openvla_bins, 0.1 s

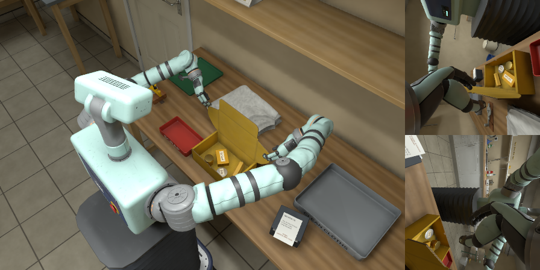R 257 67 1176, -48 17 86, -68 54 -49, 38, tips 13 14 105, 18 65 105, 3 65 105. L 24 -152 1408, 57 61 55, -1 -66 75, 38, tips 13 -14 105, 17 -65 105, 3 -65 105. Base. Camera 1269, -4 -62 -78

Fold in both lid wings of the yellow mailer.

128 126 133 126 136 140 121 128 128 128 128 128 128 128 128 128 129 128 128 130 130 130 121 128 128 128 128 128 128 128 128 128 128 128 128
